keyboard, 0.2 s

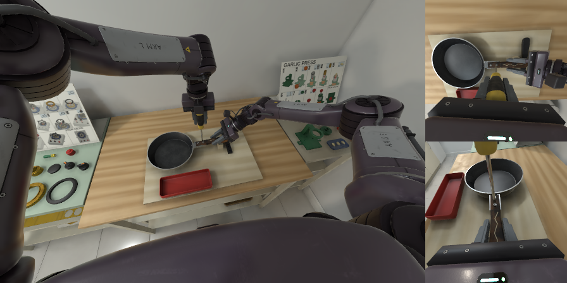R 6 562 426, -75 64 -16, -21 0 98, 29. L -50 417 414, 0 100 1, 100 0 8, 29. Base. Camera 633, 0 80 60, 100 0 0

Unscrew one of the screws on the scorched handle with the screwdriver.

R> x29 L> w1 e23 x29
